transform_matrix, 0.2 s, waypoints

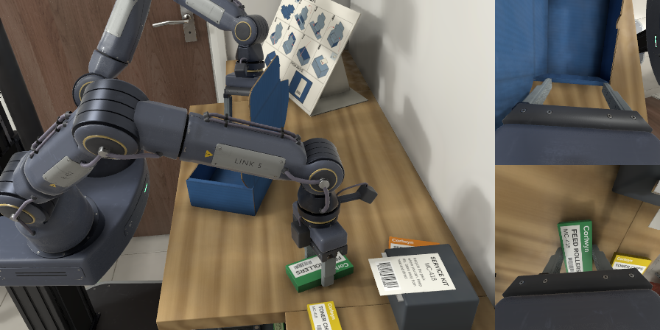R 599 -284 866, 0 1 -100, 41 -91 0, 54. L 456 129 934, -7 -25 -96, -96 27 0, 100. Base. Camera 563 -882 1507, -10 82 -56, 99 6 -8
right matrix: 0.911 0.412 0.002 0.599 0.412 -0.911 0.005 -0.284 0.003 -0.004 -1.000 0.866; gripper: 0.054
left matrix: -0.257 -0.964 -0.070 0.456 -0.930 0.266 -0.254 0.129 0.264 -0.001 -0.965 0.934; gripper: 0.100
base: 0.000 0.000 0.000

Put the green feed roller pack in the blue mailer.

right matrix: 0.911 0.412 0.000 0.600 0.412 -0.911 0.004 -0.284 0.002 -0.004 -1.000 0.886; gripper: 0.052
left matrix: -0.258 -0.964 -0.069 0.455 -0.932 0.267 -0.247 0.130 0.256 0.001 -0.967 0.927
